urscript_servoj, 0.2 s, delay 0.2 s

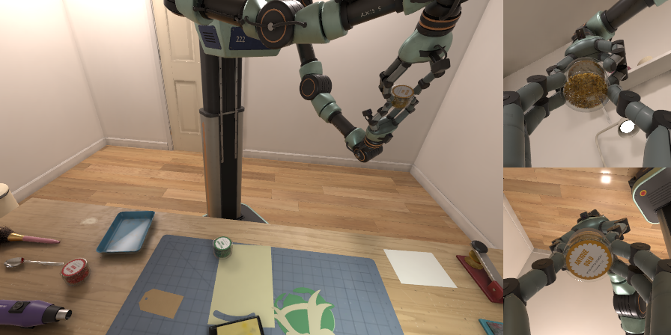R joints 71 -20 38 25 -112 156, 611 63 428, -22 44 -87, -65 -74 -20, 47, tips 0 -32 145, 12 32 146, -12 33 146. L joints 28 -5 39 149 -90 -83, 602 77 396, 32 -45 83, -36 -87 -34, 42, tips 0 30 145, 12 -30 146, -12 -30 146. Torso joints 834. Camera 828 -587 542, -66 55 -51, 62 78 4
servoj([1.2461, -0.3438, 0.6580, 0.4310, -1.9608, 2.7291]) # right
rq_move(160) # right
set_thumb([0.000, -0.032, 0.145]) # right
set_index([0.012, 0.032, 0.146]) # right
set_middle([-0.012, 0.033, 0.146]) # right
servoj([0.4879, -0.0940, 0.6753, 2.6084, -1.5733, -1.4406]) # left
rq_move(170) # left
set_thumb([0.000, 0.030, 0.145]) # left
set_index([0.012, -0.030, 0.146]) # left
set_middle([-0.012, -0.030, 0.146]) # left
set_torso([0.834])

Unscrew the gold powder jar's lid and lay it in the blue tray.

servoj([1.2373, -0.3479, 0.6812, 0.4323, -1.9749, 2.4094]) # right
rq_move(192) # right
set_thumb([0.000, -0.001, 0.134]) # right
set_index([0.012, 0.006, 0.138]) # right
set_middle([-0.012, 0.006, 0.138]) # right
servoj([0.4899, -0.0932, 0.6704, 2.6072, -1.5738, -1.4307]) # left
rq_move(201) # left
set_thumb([0.000, -0.003, 0.132]) # left
set_index([0.012, -0.004, 0.139]) # left
set_middle([-0.012, -0.004, 0.139]) # left
